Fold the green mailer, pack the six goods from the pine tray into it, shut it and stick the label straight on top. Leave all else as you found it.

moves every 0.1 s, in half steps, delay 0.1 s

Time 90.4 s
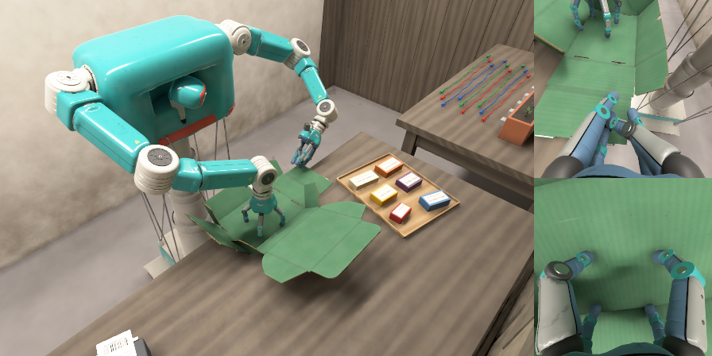C542 R492721442501600500599499484098t500444623i556500623m500556623r444500623e430641414 L518712508443556440424436512000t500479612i518500631m500475630r482500631e522651601

L444552529492506498500
L452546501498502500500m500504499
L460524480500502500500m500503499
L466506464m500503499
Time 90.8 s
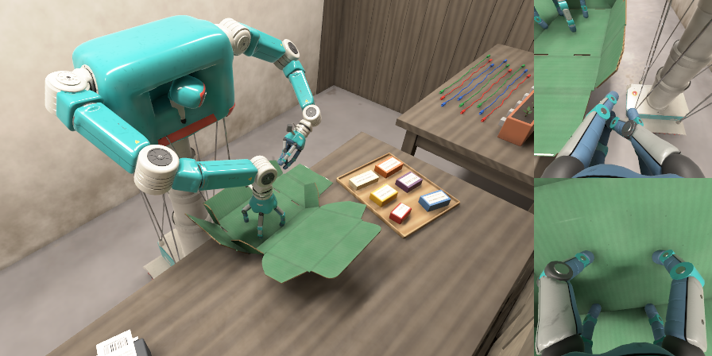C542 R492721442501600500599499484098t500444623i556500623m500556623r444500623e430641414 L506720516441553438423440521000t500479612i518500631m500475631r482500631e513656606

Ri501500501 L468500460
L470492470
L476476488
L484466498i501500500
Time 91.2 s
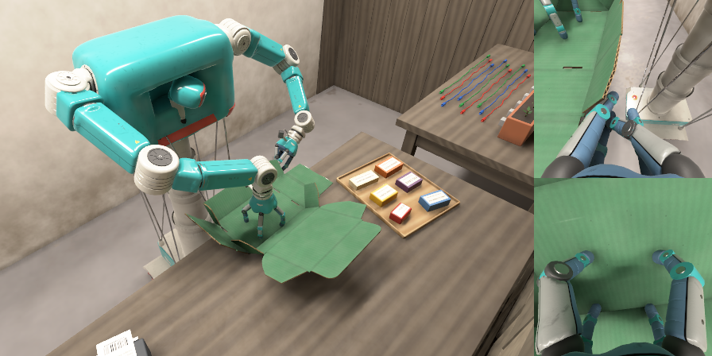C542 R492721442501600500599499484098t500444623i556500623m500556623r444500623e430641414 L498721508441553439423440522000t500479612i517500631m500475630r482500631e514659603

L492468498
Ri501500500 L506476492
L524488484
Rr505500501 L536496478502500500500
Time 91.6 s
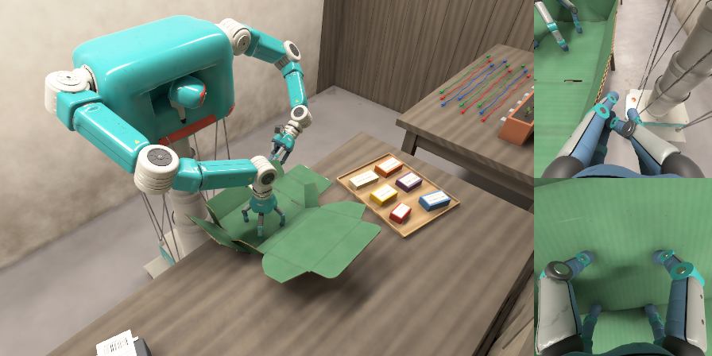C542 R492721442501600500599499484098t500444623i556500623m500556623r444500623e430641414 L496715507441553439423440522000t500479612i517500630m500475630r482500631e515656605

L538498472502500498500m500503500
L536498470
L532498468502500498500
L528496466504500498500
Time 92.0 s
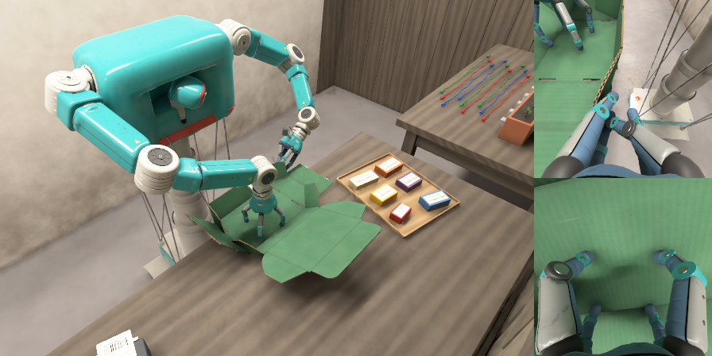C542 R492721442501600500599499484098t500444623i557500623m500556623r444500623e430641414 L503715502442554439422441521000t500479612i517500630m500475631r482500631e519657600

L524490462504498498500
L514484462504498496500
Ri501500502 L500480464504500496500
L488480466i503500501
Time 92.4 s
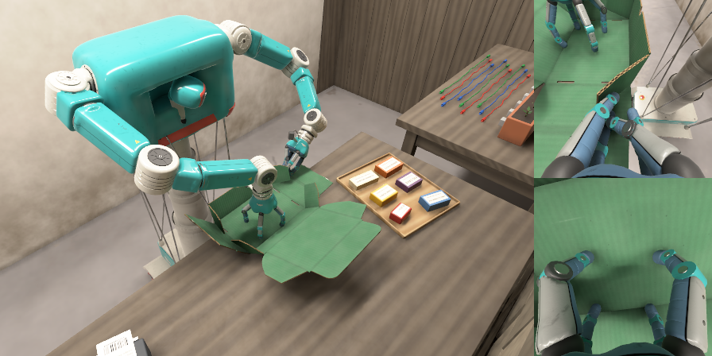C542 R492721442501600500599499484098t500444623i557500623m500556623r444500623e430641414 L507714495443557440421441520000t500479612i516500630m500475631r482500631e523658593

Ri500500502 L482480466502500498500
L478482468504500496500i504500501
L472488470504500496500i504500501
L468494470504500496500i504500501
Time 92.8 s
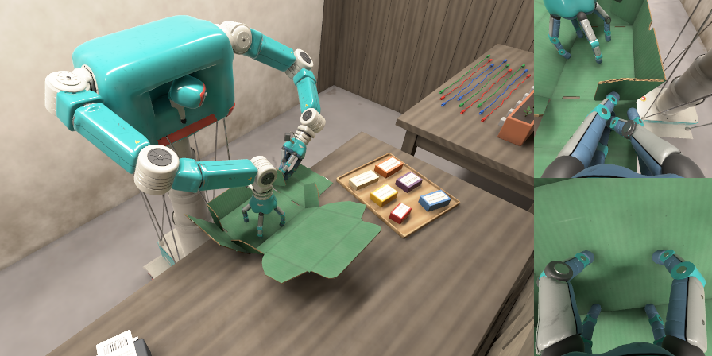C542 R492721442501600500599499484098t500444623i556500623m500556623r444500623e430641414 L505710488444560442420443518000t500479612i516500630m500475631r482500631e526658588

Rr505500502 L466498472504500496500i504500501
Li505500501
L510498510498500502500e502488510
L532498530496500504500i501500500
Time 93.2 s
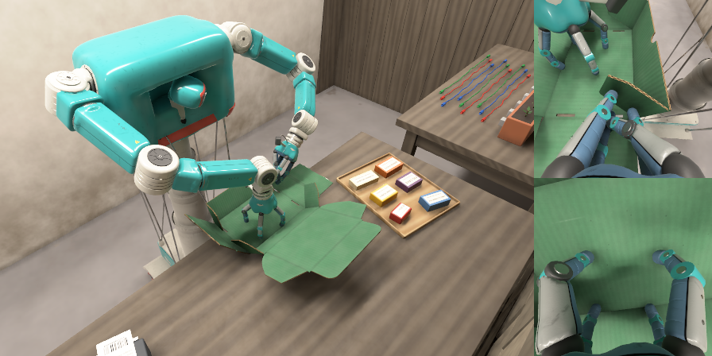C542 R492721442501600500599499484098t500444623i556500623m500556623r444500623e430641414 L498709482447563444418445517000t500479612i520500631m500475631r482500631e528660584

L540502540496500504500m500503499
L530502532496500504500
L514500516i497500499
L504500504i497500499m500503499
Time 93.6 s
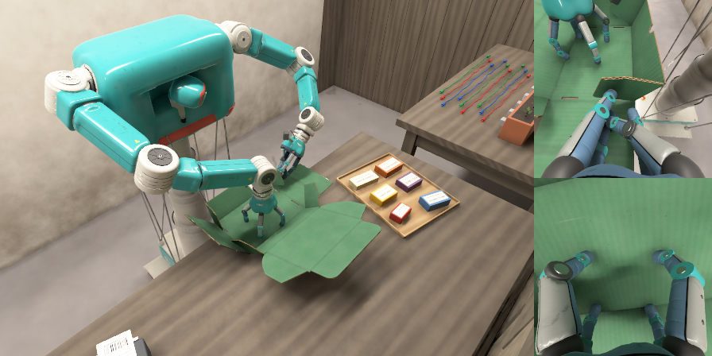C542 R492721442501600500599499484098t500444623i556500623m500556623r444500623e430641414 L504709489445560442419444518000t500479612i521500631m500475631r482500631e527656590

hold
L502500498
Lm500503500
hold
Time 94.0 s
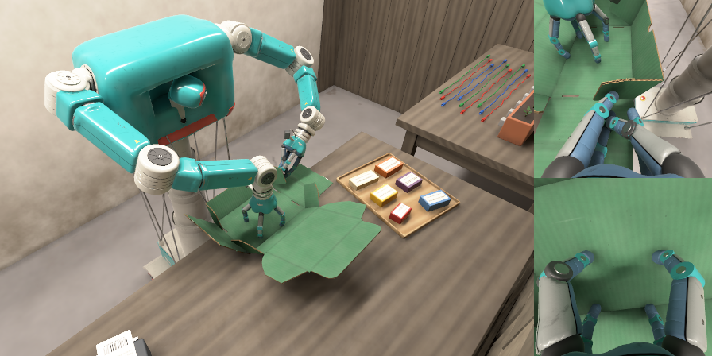C542 R492721442501600500599499484098t500444623i556500623m500556623r443500623e430641414 L505709490445559442420443519000t500479612i517500630m500475630r482500631e527656590

L510500518496494502500
L527504560490480506500
L535514592482468510500
L531532598478462512500
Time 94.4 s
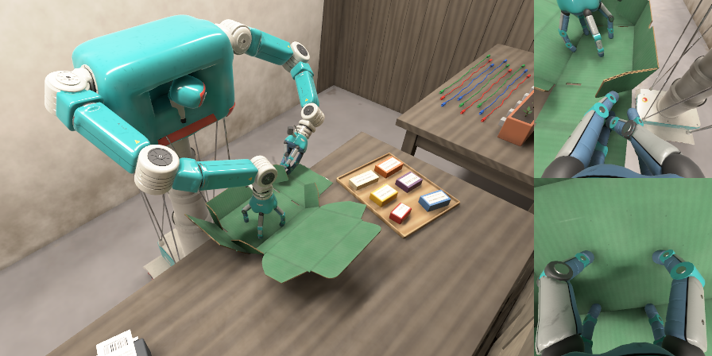C542 R492721442500600500599500484098t500444623i556500623m500556623r444500623e430641414 L507709496447556436420442515000t500479612i517500630m500475631r482500631e523654597

L525550596476458514500
Rr506500501 L519558594476456514500
Ri501500500 L517562580480462512500
L517568550486474508500
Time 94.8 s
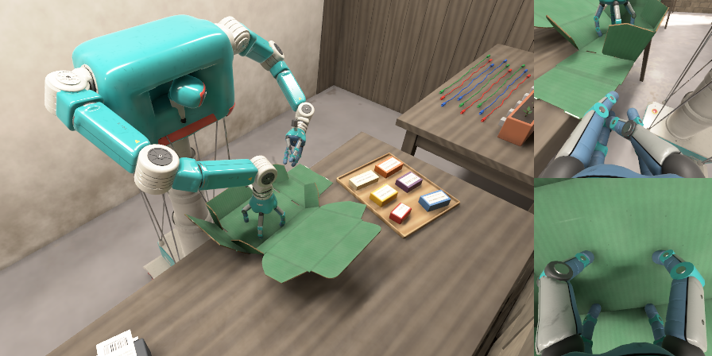C542 R492721442501600500599499484098t500444623i556500623m500556623r444500623e430641414 L514720519469536412424435499000t500479612i518500630m500475631r482500631e499659614

L518568518492486504500
Ri500500501 L516564498496494500500
L514548478500498500500
L511520454
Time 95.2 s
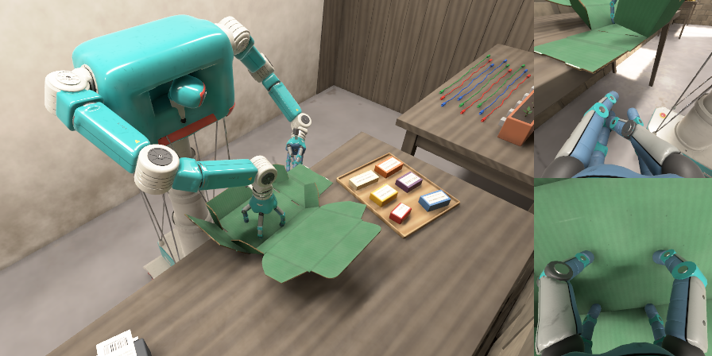C542 R492721442501600500599499484098t500444623i557500622m500556623r444500623e430641414 L517733523477530407426433496000t500479612i518500630m500475631r482500631e488670609

L509494444
L509476450
Rt500499501i500500502 L508462466500502500500
L506446484
